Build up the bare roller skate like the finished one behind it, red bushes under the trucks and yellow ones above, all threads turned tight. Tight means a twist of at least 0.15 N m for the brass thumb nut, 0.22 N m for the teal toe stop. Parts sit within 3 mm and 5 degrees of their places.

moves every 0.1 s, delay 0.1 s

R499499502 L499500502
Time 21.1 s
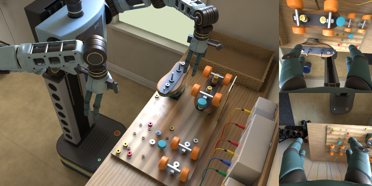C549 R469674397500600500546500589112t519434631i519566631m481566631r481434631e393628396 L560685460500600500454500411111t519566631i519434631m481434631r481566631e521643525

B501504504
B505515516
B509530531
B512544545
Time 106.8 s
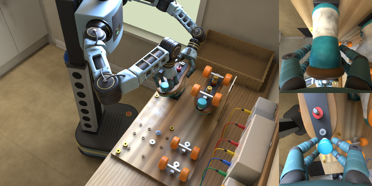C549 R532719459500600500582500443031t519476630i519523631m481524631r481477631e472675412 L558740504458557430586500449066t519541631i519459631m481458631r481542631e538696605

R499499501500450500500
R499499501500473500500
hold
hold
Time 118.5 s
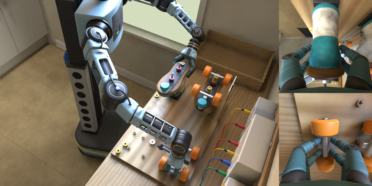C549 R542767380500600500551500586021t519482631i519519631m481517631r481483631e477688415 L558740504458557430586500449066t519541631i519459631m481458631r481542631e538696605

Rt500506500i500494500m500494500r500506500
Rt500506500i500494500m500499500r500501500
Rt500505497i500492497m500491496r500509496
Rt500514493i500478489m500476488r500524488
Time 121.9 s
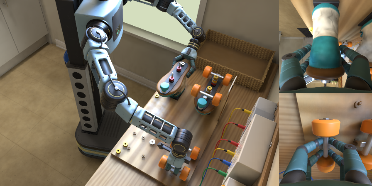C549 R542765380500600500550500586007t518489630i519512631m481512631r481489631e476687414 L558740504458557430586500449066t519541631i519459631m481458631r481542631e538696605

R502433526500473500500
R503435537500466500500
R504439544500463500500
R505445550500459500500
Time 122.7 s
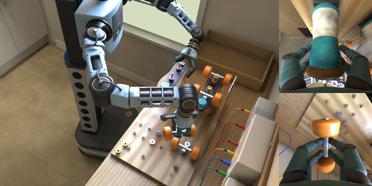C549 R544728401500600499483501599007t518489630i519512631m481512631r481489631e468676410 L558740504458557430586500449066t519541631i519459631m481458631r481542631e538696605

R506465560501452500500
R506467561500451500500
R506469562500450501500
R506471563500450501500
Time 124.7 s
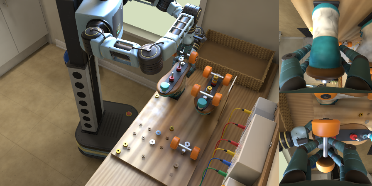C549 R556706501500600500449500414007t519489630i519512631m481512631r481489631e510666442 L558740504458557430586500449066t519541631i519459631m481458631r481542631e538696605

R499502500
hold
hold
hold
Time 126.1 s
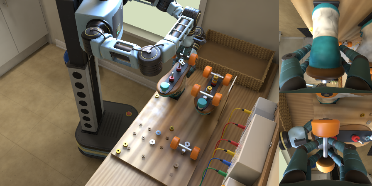C549 R556709501500600500451500413007t519489630i519512631m481512631r481489631e510667441 L558740504458557430586500449066t519541631i519459631m481458631r481542631e538696605

hold
R499501500500501500500
R499504500
R499505500
R499505500500501500500
R498504500
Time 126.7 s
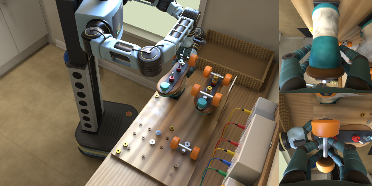C549 R556710501500600500450500413007t519489630i519512631m481512631r481489631e510667441 L558740504458557430586500449066t519541631i519459631m481458631r481542631e538696605

R498503500
hold
R499500500
hold
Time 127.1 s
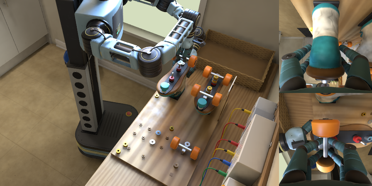C549 R556712501500600500450500414007t519489630i519512631m481512631r481489631e510668441 L558740504458557430586500449066t519541631i519459631m481458631r481542631e538696605

hold
R499504500
R499508500
R498512500
R498512500
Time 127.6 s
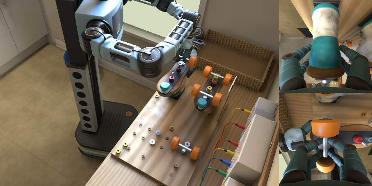C549 R556713501500600500450500414007t519489630i519512631m481512631r481489631e510669441 L558740504458557430586500449066t519541631i519459631m481458631r481542631e538696605

R498511500
R499508500
R499506500
R499504501
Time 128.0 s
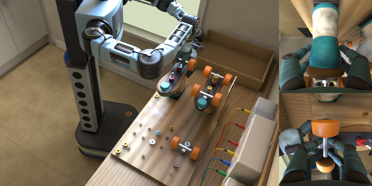C549 R556717501499600500450500414007t519489630i519512631m481512631r481489631e510670440 L558740504458557430586500449066t519541631i519459631m481458631r481542631e538696605

R499503500
hold
Rt501522489i499464474m499462473r499537474
hold
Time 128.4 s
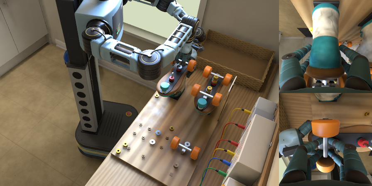C549 R556719501500600500450500414007t519489630i519512631m481512631r481489631e510671440 L558740504458557430586500449066t519541631i519459631m481458631r481542631e538696605

hold
Rt500512495i499480489m499479489r499521489
Rt499500500i500501500m500501500r500501500
Rt500498500i500502500m500502500r500498500
Rt500496500i500503500m500504500r500496500
Rt500492500i500507500m500508500r500491500
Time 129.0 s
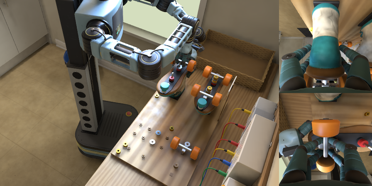C549 R556719501500600500450500414012t519487631i519515631m481514632r481487632e510671440 L558740504458557430586500449066t519541631i519459631m481458631r481542631e538696605

Rt500492500i500508500m500508499r500491499
Rt500495500i500504500m500505499r500495499
Rm500501500
hold
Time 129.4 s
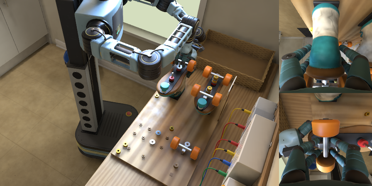C549 R556719501500600500450500414026t519479631i519521631m481522631r481479631e510671440 L558740504458557430586500449066t519541631i519459631m481458631r481542631e538696605

hold
R499497501
R499493501
R499481497
R499466490
R499458473
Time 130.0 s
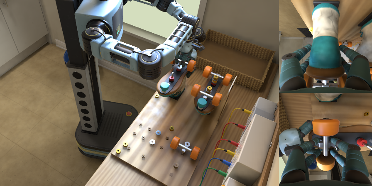C549 R556718501499600500450500414026t519479631i519521631m481521631r481479631e510670440 L558740504458557430586500449066t519541631i519459631m481458631r481542631e538696605

R499460450
R499470431
R499482419
R499492415
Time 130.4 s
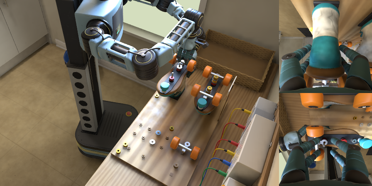C549 R556705491500600501450500414026t519479631i519521631m481521631r481479631e504666433 L558740504458557430586500449066t519541631i519459631m481458631r481542631e538696605

R499501414
R499508415e466505473
R499515416499501500500e467504477
R499522418
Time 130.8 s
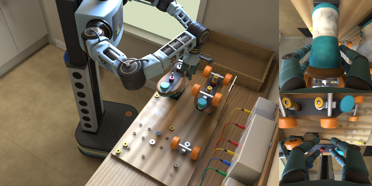C549 R557703459500600501450501414026t519479631i519521631m481521631r481479631e492667421 L558740504458557430586500449066t519541631i519459631m481458631r481542631e538696605

R499530420
R499538424498500500500
R499546428
R499555436
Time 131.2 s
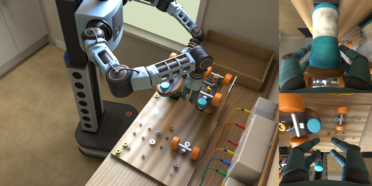C549 R557712432500600501449501414026t519479631i519521631m481521631r481479631e482670416 L558740504458557430586500449066t519541631i519459631m481458631r481542631e538697605

R499564444
R499570456
R498573468
R498568480
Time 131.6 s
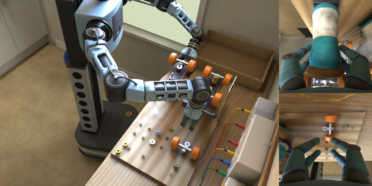C549 R557732411499600501449500414026t519479631i519521631m481521631r481479631e480676415 L558740504458557430586500449066t519541631i519459631m481458631r481542631e538697605

R498557489
R499540495
R499522500499500499500
hold
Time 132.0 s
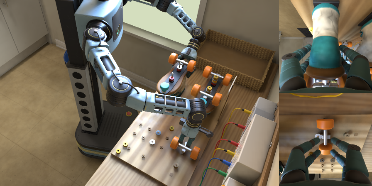C549 R556752406499600500449500414026t519479631i519521631m481521631r481479631e482682416 L558740504458557430586500449066t519541631i519459631m481458631r481542631e538697605

hold
hold
hold
hold
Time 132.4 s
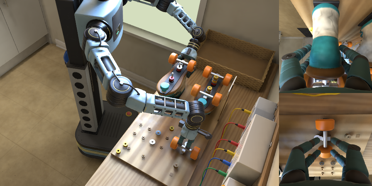C549 R556755406500600500449500414026t519479631i519521631m481521631r481479631e482683416 L558740504458557430586500449066t519541631i519459631m481458631r481542631e538697605

hold
hold
hold
R500499502
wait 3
R499509501
R499519501
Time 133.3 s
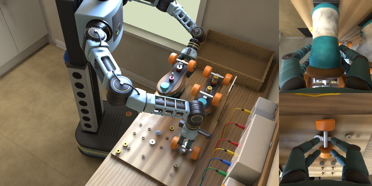C549 R557755406500600500449500414026t519479631i519521631m481521631r481479631e482683416 L558740504458557430586500449066t519541631i519459631m481458631r481542631e538697605

R499527502
R499527502
R499522501
R499516501
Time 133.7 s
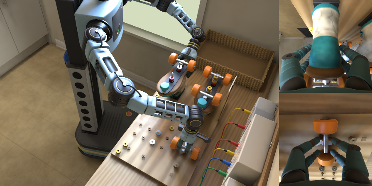C549 R557762406500600500449500414026t519479631i519521631m481521631r481479631e483686418 L558740504458557430586500449066t519541631i519459631m481458631r481542631e538697605

R499508501
hold
R499500501
hold
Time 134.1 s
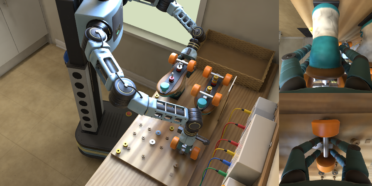C549 R557767406500600500449500414026t519479631i519521631m481521631r481479631e484688418 L558740504458557430586500449066t519541631i519459631m481458631r481542631e538697605

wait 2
Rt500505500i500495500m500494500r500504501
hold
Rt500505500i500495500m500494499r500504500
Rt500505500i500495500m500494500r500506500
Rt500505500i500495500m500494500r500506500
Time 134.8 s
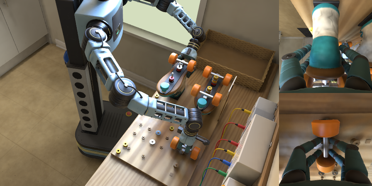C549 R557767406500600500449500414017t519484631i519517631m481516631r481482631e484688418 L558740504458557430586500449066t519541631i519459631m481458631r481542631e538697605

Rt500505500i500495500r500505500
Rt500501499i500499499m500498499r500502499
Rt500510496i500484493m500484493r500516493
Rt500519490i500471483m500471483r500529483
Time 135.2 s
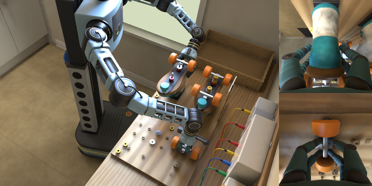C549 R557767406500600500449500414011t519487631i519514632m481513632r481485632e484688418 L558740504458557430586500449066t519541631i519459631m481458631r481542631e538697605

Rt500525485i500463475m500463474r500537475
Rt500524486i500465476m500464475r500536476
hold
hold
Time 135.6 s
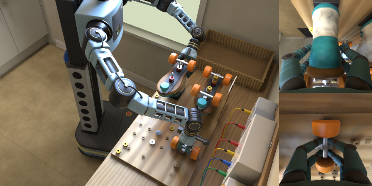C549 R557767406500600500449500414007t519489630i519512631m481511631r481488631e484688418 L558740504458557430586500449066t519541631i519459631m481458631r481542631e538697605

R499494501t499522487
R499488502
R499474502
R499459504
R497441509
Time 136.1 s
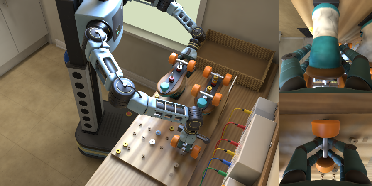C549 R557762406500600500449500414007t518489630i519512630m481511631r481488630e484686418 L558740504458557430586500449066t519541631i519459631m481458631r481542631e538697605

R495430516e488475491
R492426525e486472491
R490427533500499500500e488475493
R487432541
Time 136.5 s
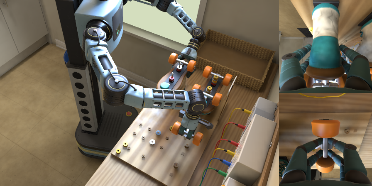C549 R555740411501600500449500414007t518489630i519512630m481511631r481488630e479679414 L558740504458557430586500449066t519541631i519459631m481458631r481542631e538696605

R486436548
R484442554
R482447559501499501500
R481452562
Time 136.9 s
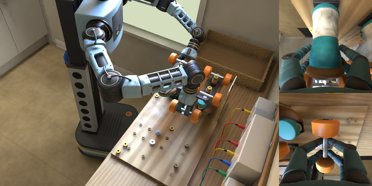C549 R551719427501600499450500414007t518489630i519512630m481511631r481488630e475672412 L558740504458557430586500449066t519541631i519459631m481458631r481542631e538696605

R480457566
R479463569500499501500
R478471572
R479484570e523492511
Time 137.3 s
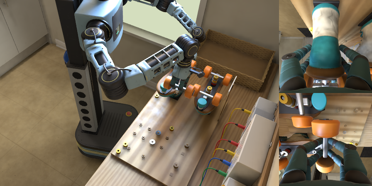C549 R544705449501600499450500413007t518489630i519512630m481511631r481488630e477669413 L558740504458557430586500449066t519541631i519459631m481458631r481542631e538696605

R480497565e522494511
R485510547
R491517528
R495517513
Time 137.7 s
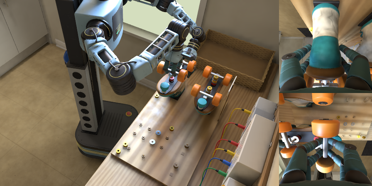C549 R539705468501600499451499413007t518489630i519512630m481511631r481488630e484667417 L558740504458557430586500449066t519541631i519459631m481458631r481542631e538696605

R498512505501499500500
hold
R499501501t500522488
hold
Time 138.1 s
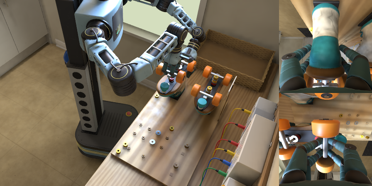C549 R538709470500600500451500413007t518489630i519512630m481511631r481488630e485668417 L558740504458557430586500449066t519541631i519459631m481458631r481542631e538696605

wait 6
R498502500
R498505500501501501500
R498506500
R499505501
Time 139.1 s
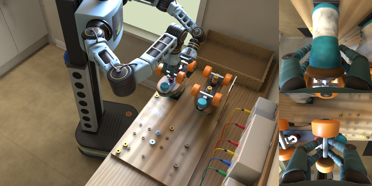C549 R538710470500600500451500413007t519489630i519512630m481511631r481488630e484669417 L558740504458557430586500449066t519541631i519459631m481458631r481542631e538696605

R499504501500500500500
R499503501
hold
hold
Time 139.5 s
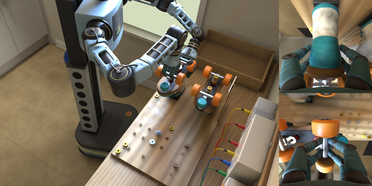C549 R538712470499600501451500413007t519489630i519512630m481511631r481488630e484669417 L558740504458557430586500449066t519541631i519459631m481458631r481542631e538696605

hold
R499499501t500522489i499465476m499464474r499535476
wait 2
R499500501
hold
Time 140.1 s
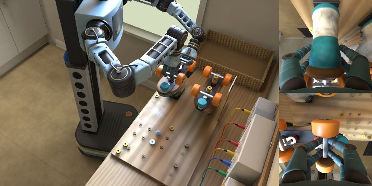C549 R538712470499600501451500413007t519488630i519512630m481511631r481488630e484670417 L558740504458557430586500449066t519541631i519459631m481458631r481542631e538696605

hold
hold
R498503500
R498508500
R498512501
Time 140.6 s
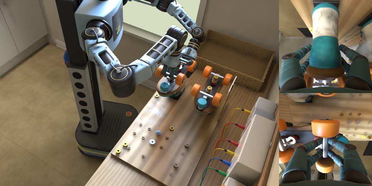C549 R538713470499600501451500413007t519488630i519512630m481511631r481488630e484670417 L558740504458557430586500449066t519541631i519459631m481458631r481542631e538696605

R499512501
R499510501
R499508501
R499506501
